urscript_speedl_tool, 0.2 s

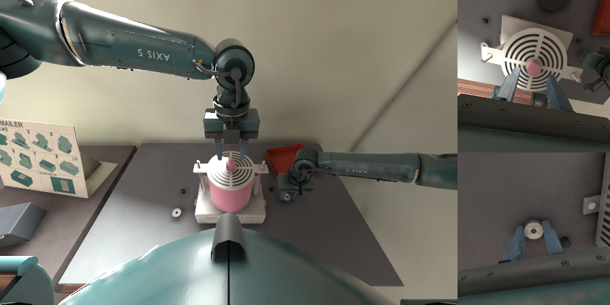R 224 538 287, 0 100 0, -100 0 0, 30. L 6 285 269, 0 100 0, 100 0 0, 46. Base. Head 0 46. Camera 556, 0 72 70, 100 0 0

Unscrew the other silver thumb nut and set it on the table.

speedl(in_tool([-0.002, 0.001, -0.002, 0.00, 0.00, 0.00]), a=5) # right
rq_move(253) # right
speedl(in_tool([-0.001, 0.000, 0.022, 0.00, 0.00, 0.00]), a=5) # left
rq_move(149) # left
set_base([0.000, 0.000, 0.00])
set_head([0.00, 0.00])
